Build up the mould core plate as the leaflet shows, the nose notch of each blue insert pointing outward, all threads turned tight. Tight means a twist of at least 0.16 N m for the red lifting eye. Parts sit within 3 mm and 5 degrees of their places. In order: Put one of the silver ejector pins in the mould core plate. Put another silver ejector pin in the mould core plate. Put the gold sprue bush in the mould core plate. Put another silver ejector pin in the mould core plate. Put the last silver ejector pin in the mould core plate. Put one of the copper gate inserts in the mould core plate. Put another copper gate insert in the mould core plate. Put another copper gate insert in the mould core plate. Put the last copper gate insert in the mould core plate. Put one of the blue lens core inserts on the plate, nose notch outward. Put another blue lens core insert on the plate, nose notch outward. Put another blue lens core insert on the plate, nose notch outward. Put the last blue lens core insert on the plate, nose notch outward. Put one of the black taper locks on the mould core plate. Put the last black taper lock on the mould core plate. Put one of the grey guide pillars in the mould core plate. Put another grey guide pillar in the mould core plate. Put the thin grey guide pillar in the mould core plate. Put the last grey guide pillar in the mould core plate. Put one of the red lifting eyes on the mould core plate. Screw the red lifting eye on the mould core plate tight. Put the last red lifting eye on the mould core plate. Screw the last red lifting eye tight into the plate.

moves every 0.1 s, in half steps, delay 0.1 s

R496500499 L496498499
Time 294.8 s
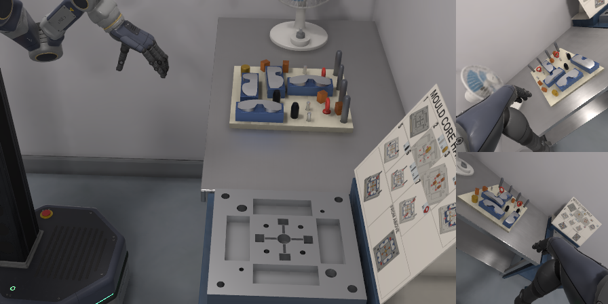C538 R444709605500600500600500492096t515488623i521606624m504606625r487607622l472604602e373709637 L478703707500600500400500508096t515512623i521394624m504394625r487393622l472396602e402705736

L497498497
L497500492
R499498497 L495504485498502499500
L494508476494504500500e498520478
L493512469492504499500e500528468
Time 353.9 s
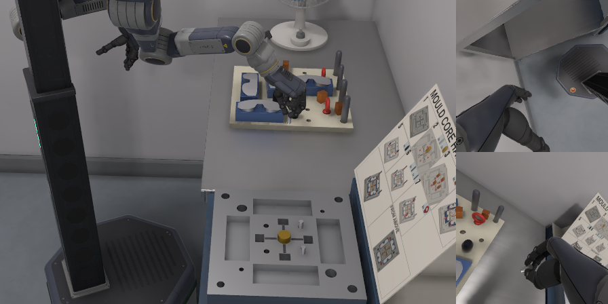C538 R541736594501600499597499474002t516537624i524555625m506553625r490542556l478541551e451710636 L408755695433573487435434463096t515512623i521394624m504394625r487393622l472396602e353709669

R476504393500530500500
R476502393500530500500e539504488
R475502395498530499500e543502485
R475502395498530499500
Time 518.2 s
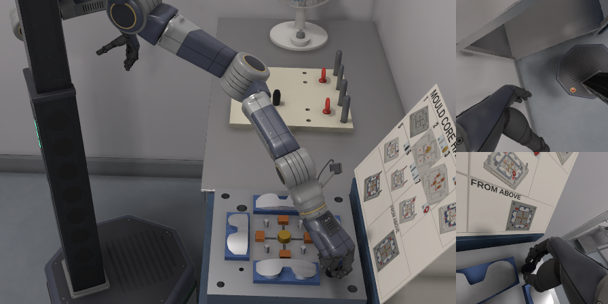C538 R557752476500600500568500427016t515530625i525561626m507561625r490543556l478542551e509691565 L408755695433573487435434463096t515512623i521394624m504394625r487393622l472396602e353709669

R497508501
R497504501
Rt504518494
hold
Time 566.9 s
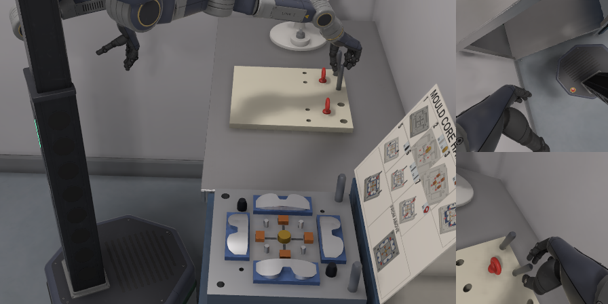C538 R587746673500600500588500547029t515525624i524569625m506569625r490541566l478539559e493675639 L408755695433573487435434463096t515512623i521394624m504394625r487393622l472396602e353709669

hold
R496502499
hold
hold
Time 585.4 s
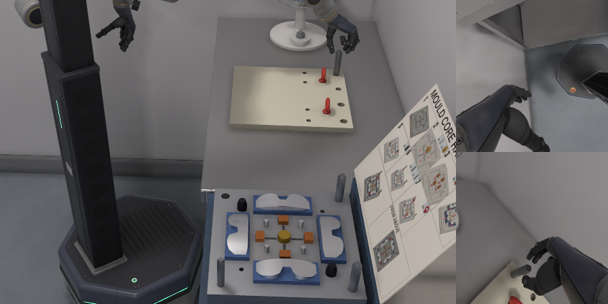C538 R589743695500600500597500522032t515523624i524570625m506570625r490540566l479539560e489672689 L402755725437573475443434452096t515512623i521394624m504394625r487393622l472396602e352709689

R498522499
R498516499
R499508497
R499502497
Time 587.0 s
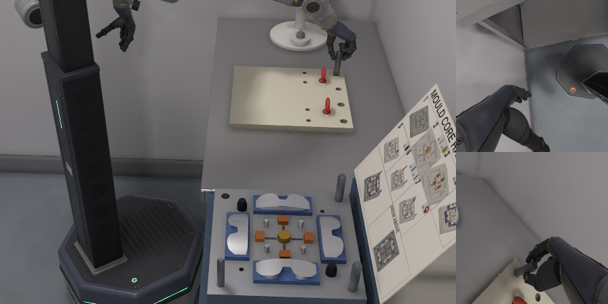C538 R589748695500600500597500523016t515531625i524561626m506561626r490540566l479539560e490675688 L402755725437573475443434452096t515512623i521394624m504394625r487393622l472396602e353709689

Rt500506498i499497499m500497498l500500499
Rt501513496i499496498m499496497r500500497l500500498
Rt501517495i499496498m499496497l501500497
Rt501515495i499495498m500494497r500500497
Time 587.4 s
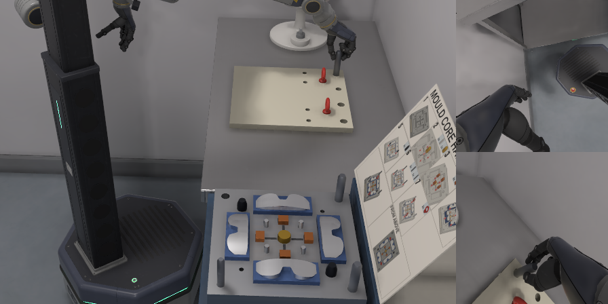C538 R589748695500600500597500523013t515531625i524559625m506560625r490540565l479539559e490675688 L402755725437573475443434452096t515512623i521394624m504394625r487393622l472396602e353709689

R499490497i499493498m500493497r500500497l501501497
R499474497m500492497r500500497
R496456490500502500500t501514495i499492497r500500497l500500498
R491442475500510500500t501515495m500491496r500500497l500500498
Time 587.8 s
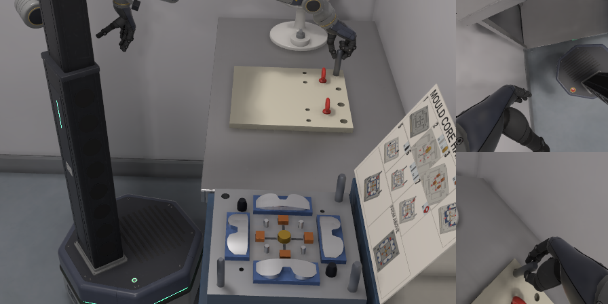C538 R589746695500600500597500523012t515533624i524560625m506560625r490540561l479540555e489674688 L402755725437573475443434452096t515512623i521394624m504394625r487393622l472396602e352709689

R484440453500520500500l500500498e479468515
R476448426500530500500r500501497l500501498e481470514
R468458407499538502500e478478513
R467464400499542502500e477488510
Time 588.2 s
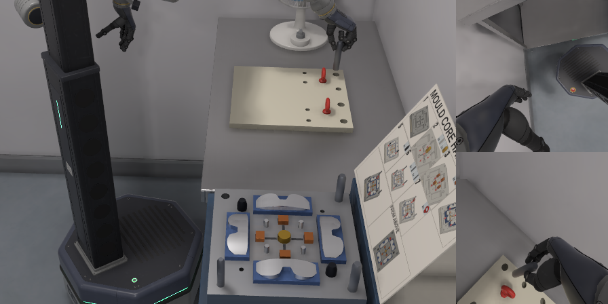C538 R586735685500600500600500508012t515533624i524559625m507560625r490540558l479540553e485667692 L402755725437573475443434452096t515512623i521394624m504394625r487393622l472396602e352709689

R465466400500542500500i498493498r499501499l500501499e482490508
R462470401498542499500e487490506
R460474400497542501500e492492503
R458474401499542502500t502515495r500502499l500501499e497496501
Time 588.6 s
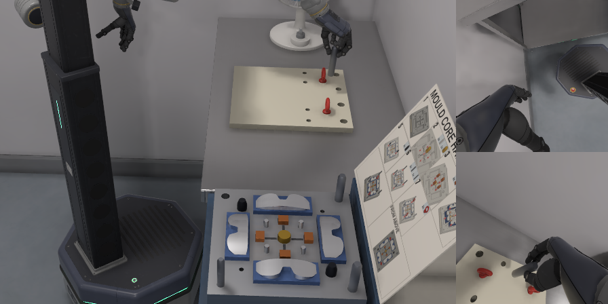C538 R578728663500600500597500476012t515533624i524559625m507560625r490541557l478541552e480664694 L402755725437573475443434452096t515512623i521394624m504394625r487393622l472396602e352709689

R456478400500542500500e500498500
R454488400498542499500e503504499
R452496399497542501500e513506494
R452500401497542501500e516510493
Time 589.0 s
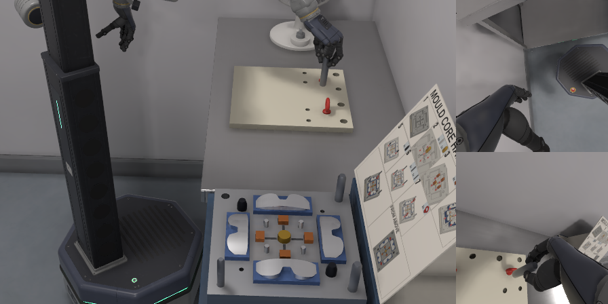C538 R569724641500600500584500446012t516533624i524559625m507560625r490543556l478542551e480664694 L402755725437573475443434452096t515512623i521394624m504394625r487393622l472396602e353709689

R449500402498540499500e518510492
R446500403500540500500e523508492
R446500405499542502500e531510487
R445500407497540501500e535508484
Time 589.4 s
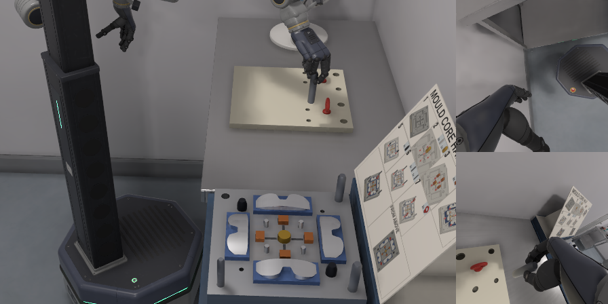C538 R558724619500600500563500423012t516533624i524559625m507560625r490543556l478542551e484666692 L402755725437573475443434452096t515512623i521394624m504394625r487393622l472396602e353709689

R443500406498540499500e541506480
R442498408498540499500e544508477
R440500409500540500500e551508471
R438500408500538500500e555510466
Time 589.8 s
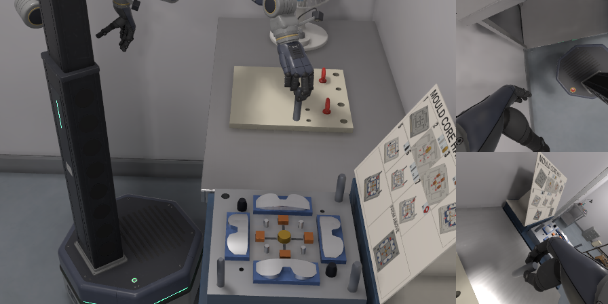C538 R546725599500600499536499407012t516533624i524559625m507560625r490543556l478542551e493667688 L402755725437573475443434452096t515512623i521394624m504394625r487393622l472396602e353709689

R438500408498538499500e557508460
R437500410497538501500e558512452
R434498411497538501500e560508447
R434498413498538499500
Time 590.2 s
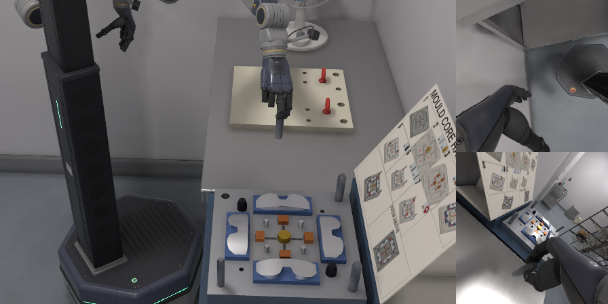C538 R532725578499600499507499400012t516533624i524559625m507560625r490543556l478542551e506669679 L402755725437573475443434452096t515512623i521394624m504394625r487393622l472396602e353709689

R433500415498538499500
R433502415498538499500e557510424
R430506416498536499500e552512413
R430508418500536500500e546516406
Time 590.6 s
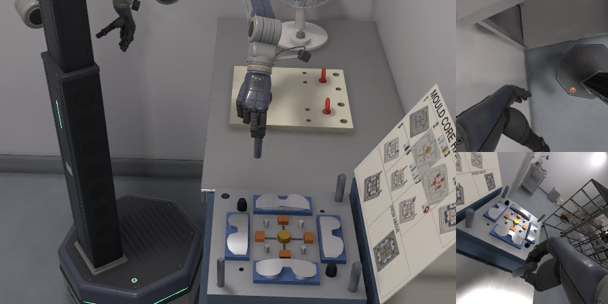C538 R519726561499600498481498402012t516533624i524559625m507560625r490543556l478542551e520671663 L402755725437573475443434452096t515512623i521394624m504394625r487393622l472396602e353709689

R436512424498534499500e536514411
R444514436498528499500e525512422
R455516452498522499500e515516437
R468518468498514499500e507516460
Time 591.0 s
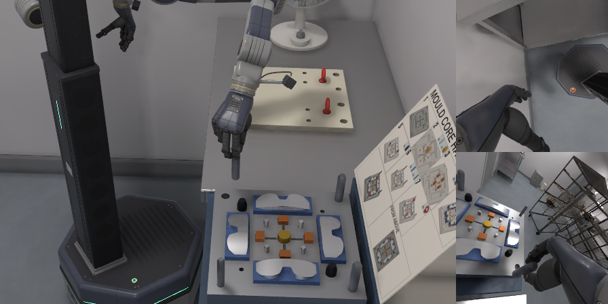C538 R504729542499600498454498411012t516533624i524559625m507560625r490543556l478542551e528674644 L402755725437573475443434452096t515512623i521394624m504394625r487393622l472396602e353709689

R481514484500508500500e503510477
Rt500515495e501504492
hold
hold
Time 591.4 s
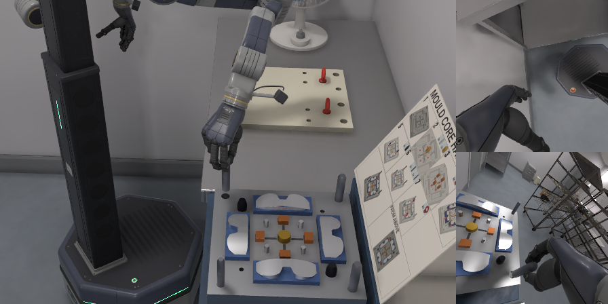C538 R500732537499600498447498415012t516533624i524559625m507560625r490543556l478542551e529677637 L402755725437573475443434452096t515512623i521394624m504394625r487393622l472396602e353709689

hold
hold
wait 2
R497496503
hold
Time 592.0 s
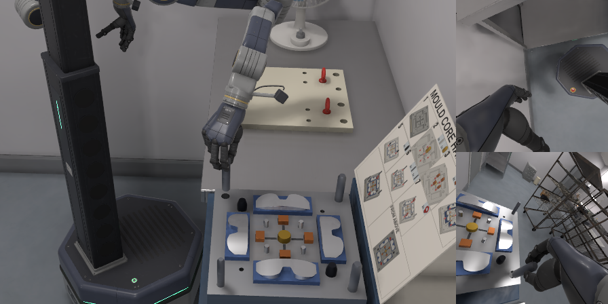C538 R500732537499600498447498415012t516533624i524559625m507560625r490543556l478542551e529677637 L402755725437573475443434452096t515512623i521394624m504394625r487393622l472396602e353709689

hold
hold
hold
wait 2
R496500499
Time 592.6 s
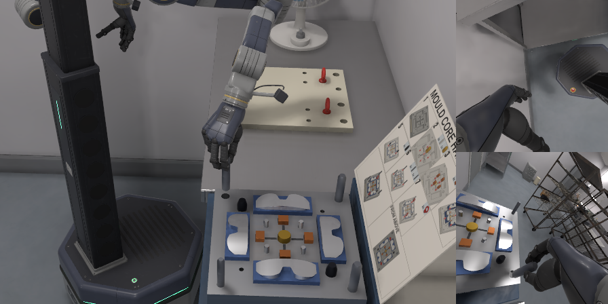C538 R500732538499600498447498415012t516533624i524559625m507560625r490543556l478542551e529677638 L402755725437573475443434452096t515512623i521394624m504394625r487393622l472396602e353709689

R498504499497500501500
R498508499
R498508499499500502500
R498508499499500502500
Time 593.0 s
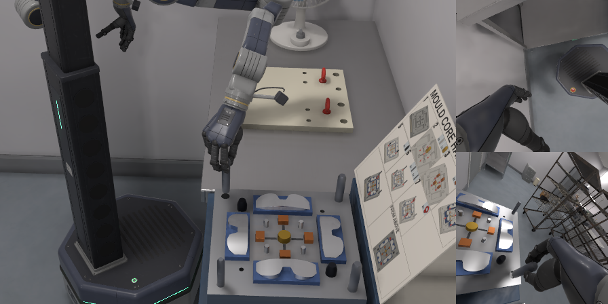C538 R500734537498600497447496415012t516533624i524559625m507560625r490543556l478542551e529678638 L402755725437573475443434452096t515512623i521394624m504394625r487393622l472396602e353709689

R498508499499500502500
R498508499499500502500
R498506499
R498506499
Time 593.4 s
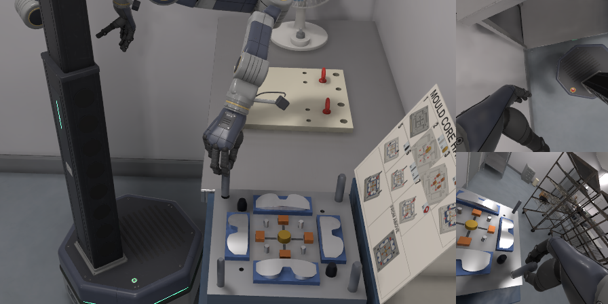C538 R500736537496600497447495415012t516533624i524559625m507560625r490543556l478542551e528680638 L402755725437573475443434452096t515512623i521394624m504394625r487393622l472396602e353709689

R497504501
R497502501
R497502501
R498504499
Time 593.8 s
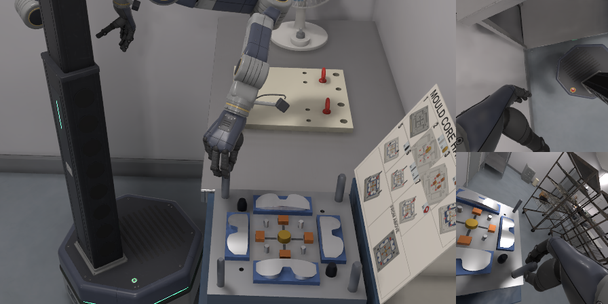C538 R500737537496600497447495415012t516533624i524559625m507560625r490543556l478542551e528681638 L402755725437573475443434452096t515512623i521394624m504394625r487393622l472396602e353709689

R498506499
R497506501
R497508501e500498500
R497508501
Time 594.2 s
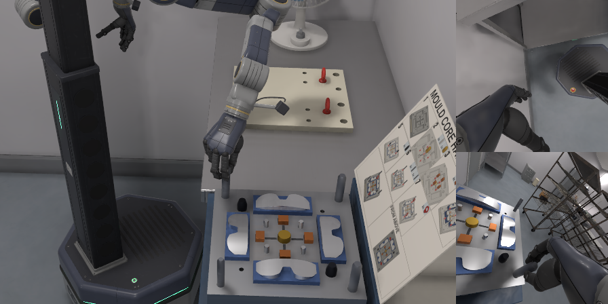C538 R500739537496600497447495415012t516533624i524559625m507560625r490543556l478542551e527682638 L402755725437573475443434452096t515512623i521394624m504394625r487393622l472396602e353709689

R497508501
R497508501
R498508499
R498506499
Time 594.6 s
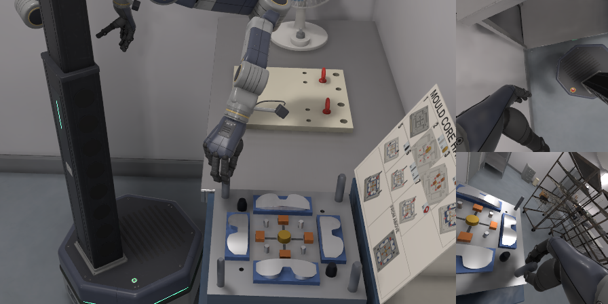C538 R500742537496600497447495415012t516533624i524559625m507560625r490543556l478542551e527683638 L402755725437573475443434452096t515512623i521394624m504394625r487393622l472396602e353709689

R497502501
hold
hold
hold
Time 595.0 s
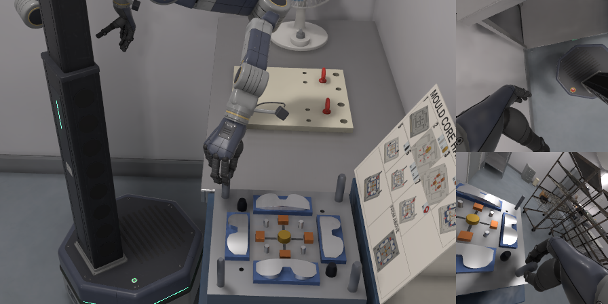C538 R500743537496600497447495415012t516533624i524559625m507560625r490543556l478542551e527683638 L402755725437573475443434452096t515512623i521394624m504394625r487393622l472396602e353709689

R498502499t500508498i499496499m499495498
Rt500501500i500499500m500499500
R497500501t500499500i500501500m500501500
R499498502t500497500i500503500m501503500
R501484503t500497500i500504500m500504500
R507468505t500493500i500509500m500508500r500499502l500499501
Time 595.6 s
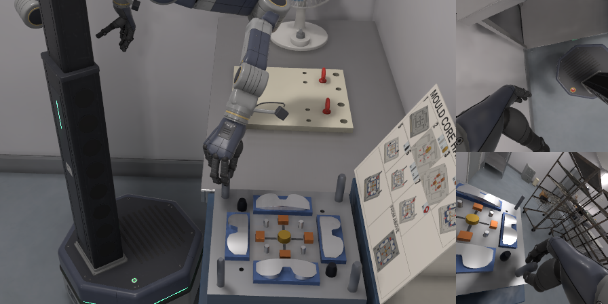C538 R500743537496600497447495415016t515531624i524561626m507562626r490543556l478542551e527683638 L402755725437573475443434452096t515512623i521394624m504394625r487393622l472396602e353709689

R520456515500502500500t500485500i500515500m500515500r500499504l501498503
R534454527500506500500t500483500i500518500m500517499l501498506e501474529
R557470540500508500500r500499506l500499504e494482543
R573490549500508500500e486496546
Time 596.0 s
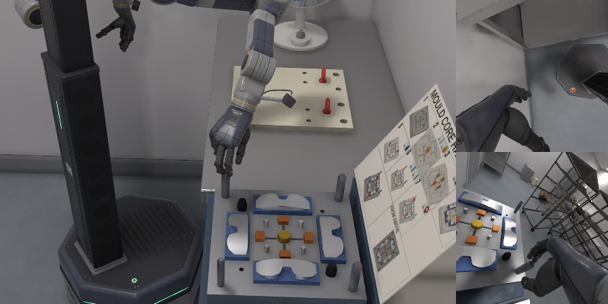C538 R505734540496600496446495416044t515518624i524576626m507576626r490542559l479540554e527679642 L402755725437573475443434452096t515512623i521394624m504394625r487393622l472396602e353709689

R568500545500508500500r500500503l500500502e485504537
R552502536500508500500r500500502e490500526
R529502520r500500502e496498511
Rl500500502e499500502
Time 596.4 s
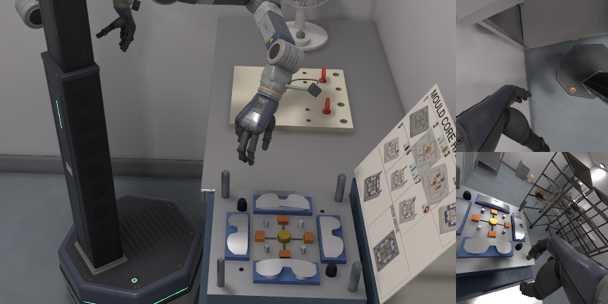C538 R519733550496600496440494420056t515511624i524582626m507582625r490541564l478540557e524679651 L402755725437573475443434452096t515512623i521394624m504394625r487393622l472396602e353709689

hold
Rr500499501
Rl501500501
Rt500498501i499504501m499495499
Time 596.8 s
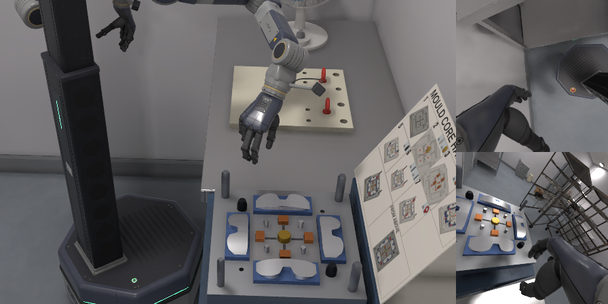C538 R520733550496600496440495420056t515511624i524582626m507582625r490540566l478540559e524679651 L402755725437573475443434452096t515512623i521394624m504394625r487393622l472396602e353709689

Rt499491501i496511501m498480489
Rt500483500i494518499m498466471
Rt500480498i494518497m500468456l500499500
Ri495512497m501482462
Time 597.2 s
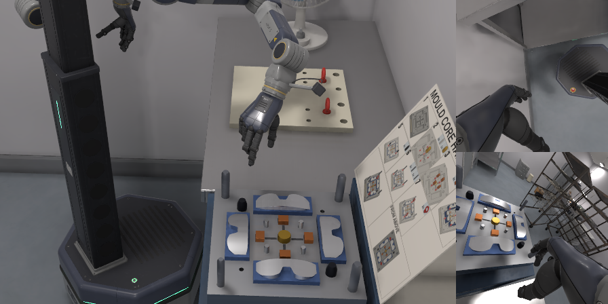C538 R520733551496600497440495420062t515499625i520597626m505554605r490540566l479540560e524679651 L402755725437573475443434452096t515512623i521394624m504394625r487393622l472396602e353709689

Ri498506498m500495480
Ri498502499m501499494
Ri499501500m500500498
Rm501500498
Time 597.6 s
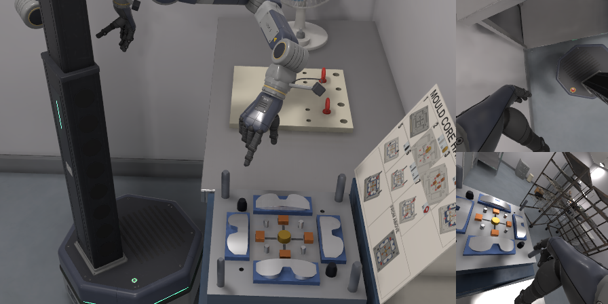C538 R520733551496600497440495420071t515488623i516606623m506543576r490540566l479539560e524679651 L402755725437573475443434452096t515512623i521394624m504394625r487393622l472396602e353709689

hold
hold
R507490509500498500500t500503501i500496501
R517482522500496500500t500511501i500488502
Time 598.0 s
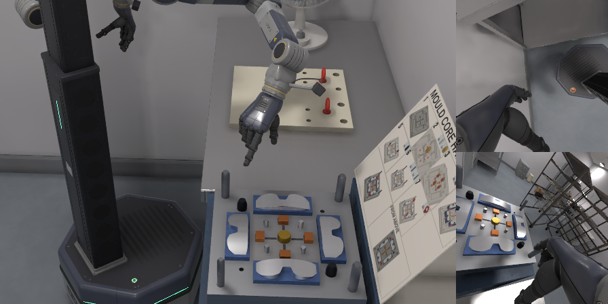C538 R521733551496600497440495420072t515488623i515606624m506544575r490540566l479539560e524679651 L402755725437573475443434452096t515512623i521394624m504394625r487393622l472396602e353709689

R529484540502492501500t500511501
R542490556503488499500t500513500i500486500e480490544
R554496569501486498500t500511500i500488500e472490553
R560500580501484498500t500511500i500490500e464496557
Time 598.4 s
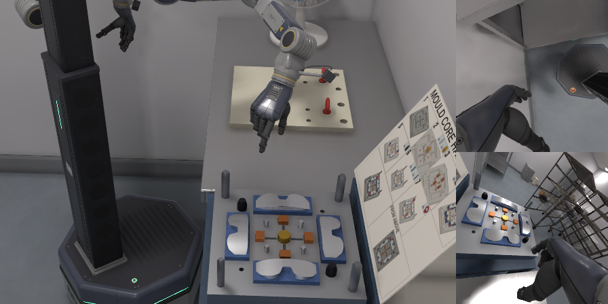C538 R529731561496600497446496416050t515502624i515590625m506544575r490540566l479539560e521677658 L402755725437573475443434452096t515512623i521394624m504394625r487393622l472396602e353709689

R562506587503484499500m500500499e461498553
R562510587503484499500t500503500m499500500e462500547
R560512587503482499500t500503500i500496500e464500542
R557514588503482499500t500509499i500490499m500500498r500501498l500501498e466500536
